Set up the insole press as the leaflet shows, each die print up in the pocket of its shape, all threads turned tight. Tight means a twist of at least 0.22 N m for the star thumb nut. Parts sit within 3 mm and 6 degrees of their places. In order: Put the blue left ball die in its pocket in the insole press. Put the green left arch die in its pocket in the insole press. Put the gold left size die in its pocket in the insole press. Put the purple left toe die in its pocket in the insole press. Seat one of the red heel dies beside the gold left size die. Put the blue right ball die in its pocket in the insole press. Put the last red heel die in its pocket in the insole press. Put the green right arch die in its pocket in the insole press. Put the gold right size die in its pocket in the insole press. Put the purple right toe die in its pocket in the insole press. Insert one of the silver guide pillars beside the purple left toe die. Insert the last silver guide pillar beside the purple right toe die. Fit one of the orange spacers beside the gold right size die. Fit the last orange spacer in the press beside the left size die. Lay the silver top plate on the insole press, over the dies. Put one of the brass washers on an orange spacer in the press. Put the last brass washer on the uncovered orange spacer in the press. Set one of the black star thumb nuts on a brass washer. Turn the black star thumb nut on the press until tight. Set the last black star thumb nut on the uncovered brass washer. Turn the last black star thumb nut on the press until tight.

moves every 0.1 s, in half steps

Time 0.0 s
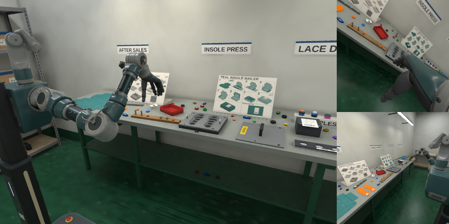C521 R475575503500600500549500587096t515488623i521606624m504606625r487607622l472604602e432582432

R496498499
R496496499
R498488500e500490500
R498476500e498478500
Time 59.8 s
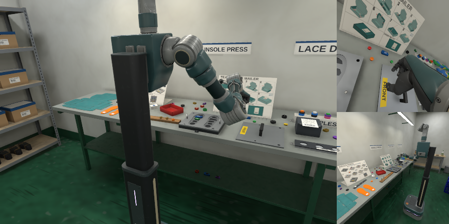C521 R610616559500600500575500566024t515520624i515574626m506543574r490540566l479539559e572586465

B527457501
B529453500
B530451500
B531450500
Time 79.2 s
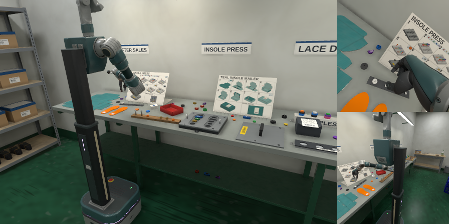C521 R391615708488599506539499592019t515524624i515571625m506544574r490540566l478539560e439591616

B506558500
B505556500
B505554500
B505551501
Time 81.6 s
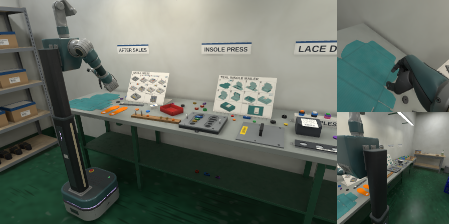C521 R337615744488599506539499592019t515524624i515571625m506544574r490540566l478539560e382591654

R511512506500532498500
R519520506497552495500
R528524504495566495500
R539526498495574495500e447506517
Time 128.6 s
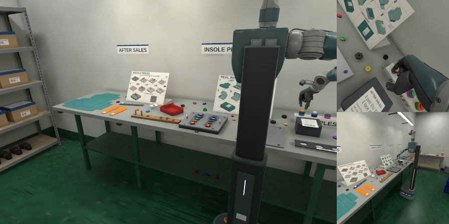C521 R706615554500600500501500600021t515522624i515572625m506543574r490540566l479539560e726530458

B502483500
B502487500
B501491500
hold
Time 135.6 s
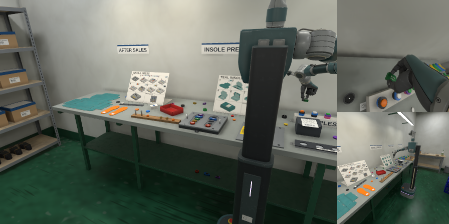C521 R726615588499600500590501543010t515529624i515562625m506545562r490542556l478541551e721543498

B487524500
B483530500
B480535499
B477541499
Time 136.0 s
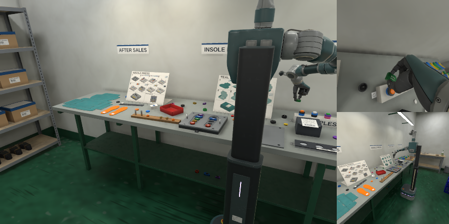C521 R712614588499600500590501543010t515529624i515562625m506545562r490542556l478541551e708543498

B474546499
B471550500
B469554500
B468557499
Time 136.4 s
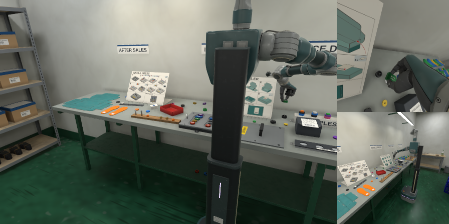C521 R689614587499600500590501543010t515529624i515562625m506545562r490542556l478541551e684543497

B466560499
B465563499
B464564499
B464565499
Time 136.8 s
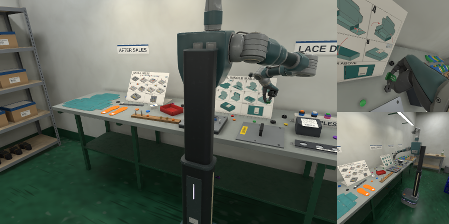C521 R659614587499600500591501543010t515529624i515562625m506545562r490542556l478541551e654543496

B464564499
B464564499
B465562499
B466560500
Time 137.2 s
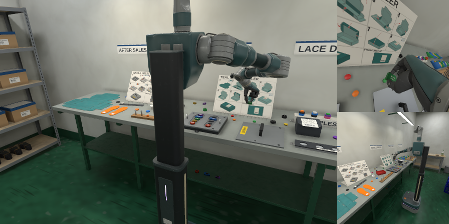C521 R628614586499600500591501542010t515529624i515562625m506545562r490542556l478541551e623543495

B468557500
B470553499
B472549499
B474545499
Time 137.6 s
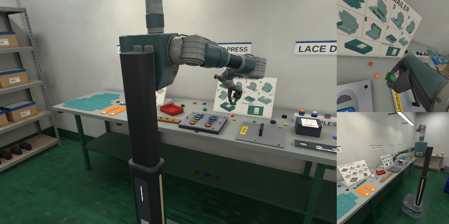C521 R602614585499600500591501542010t515529624i515562625m506545562r490542556l478541551e597543495

B477540500
B481534499
B485528500
B488522500
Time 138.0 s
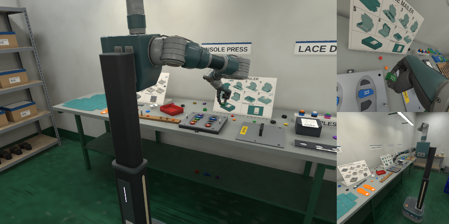C521 R585614585499600500591501542010t515529624i515562625m506545562r490542556l478541551e580543494

B492515500
B495508499
hold
hold
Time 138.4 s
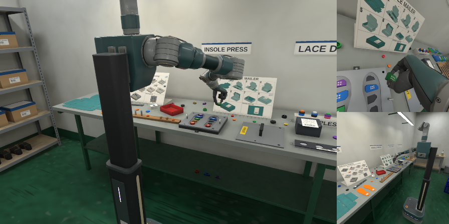C521 R580614585499600500591501542010t515529624i515562625m506545562r490542556l478541551e575543494

hold
hold
R494496501500500500500
hold
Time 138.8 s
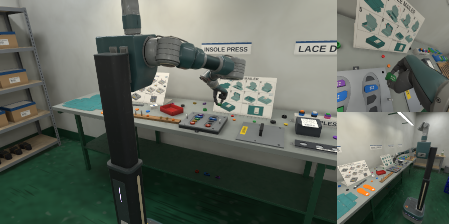C521 R581615585499600500591501542010t515529624i515562625m506545562r490542556l478541551e575543494

hold
hold
R489512494500488500500
R478528487500474500500
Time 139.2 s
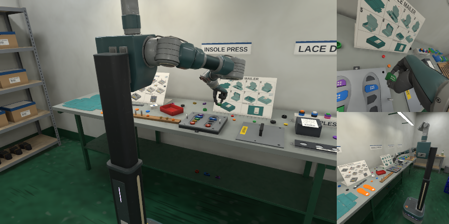C521 R580615585499600500590501545010t515529624i515562625m506545562r490542556l478541551e575543494

R466548478500458500500
R455560474500446500500
R448560468500440500500e509512461
R447552470502440498500e510504465
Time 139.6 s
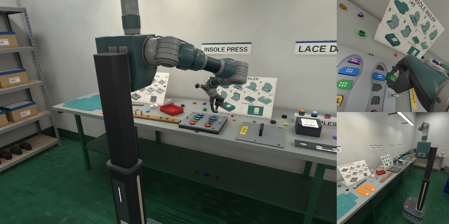C521 R572627580499600500568501573010t515529624i515562625m506545562r490542556l478541551e577546486

R458546476502452500500
R473544484500466500500
R487536493500482500500
R493530496
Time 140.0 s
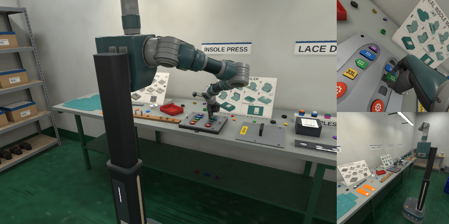C521 R566636576499600500546500589010t515529624i515562625m506545562r490542556l478541551e577548483

R496516499
R496506499500500500500
hold
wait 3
R498498498
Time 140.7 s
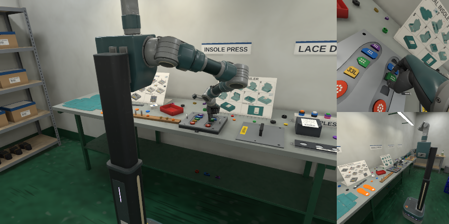C521 R565638576499600500546500589010t515529624i515562625m506545562r490542556l478541551e576550484

R500498498
hold
hold
hold
R496500501
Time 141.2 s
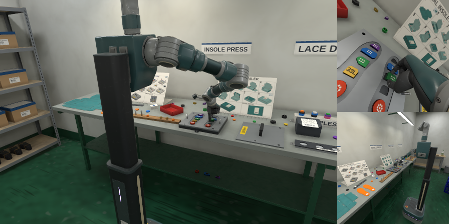C521 R566638576499600500546500589010t515529624i515562625m506545562r490542556l478541551e576549483

R495504503498500502500
R495508503
R498508502
R496508499
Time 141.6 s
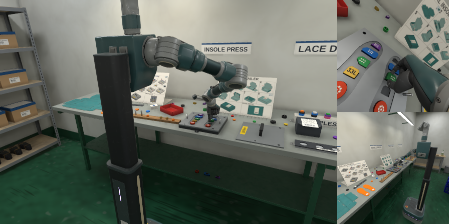C521 R566640577498600499546502589010t515529624i515562625m506545562r490542556l478541551e576550485

R496508499
R498506500
hold
hold
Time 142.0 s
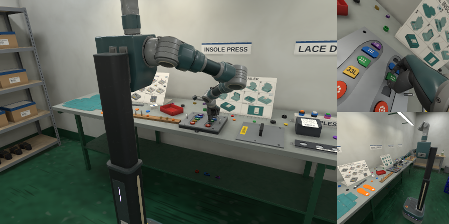C521 R566641577498600499546502589010t515529624i515562625m506545562r490542556l478541551e575551485

hold
Rt500508498i501493498
Rt500499500i500499500
Ri500501500
Rt500499500i500502500
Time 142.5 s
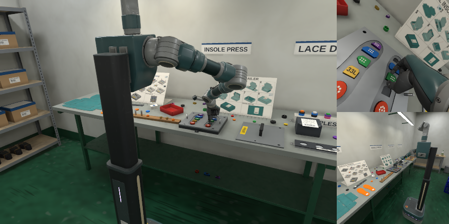C521 R566641577498600499546502589013t515527624i515564625m506545562r490542556l478541551e575551485

Rt500499500i500502500
hold
R496488499t500496500i500504500m500500502r500499501l500499501
R496470499498502500500i500505500m500499506r500497503l500499504
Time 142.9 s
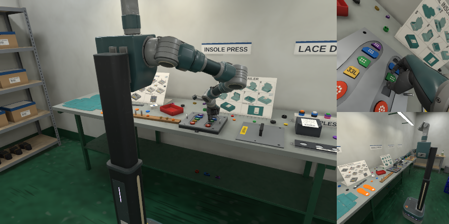C521 R565640577498600499546502589017t515525624i515567625m506545564r490541557l478541552e575551485

R491452514500506500500r500499506l500499503
R481446539500512498500i500503500m500500506r500499505l501499506
R473452558500516498500m500500506l501499504e486486552
R469460565500516498500m500499504r500500502l501499504
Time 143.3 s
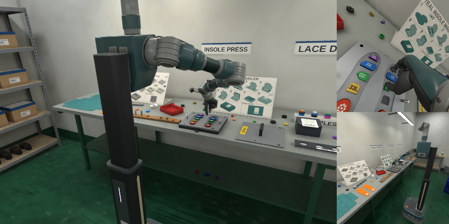C521 R562630586499600499553501585020t515523624i515571625m506544572r490540563l479539558e575548490

R473470556500514500500m500499503r500500502
R479474540500512500500r500500502l500500501
R489480522500508498500r500500502
R492490508
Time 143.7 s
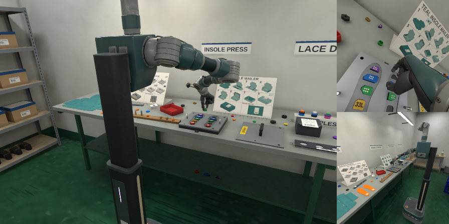C521 R559625593499600499560501580020t515523624i515572625m506543574r491540565l479539559e571547499

hold
hold
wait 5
B502501500
B506503500
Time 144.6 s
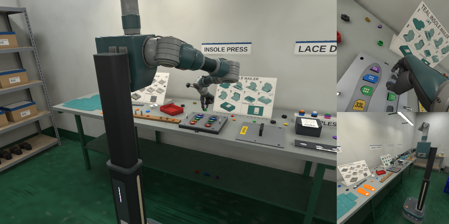C521 R559625593499600499559501580020t515523624i515572625m506543574r490540566l479539559e571547499

B514507500
B521511500
B529515500
B534518500
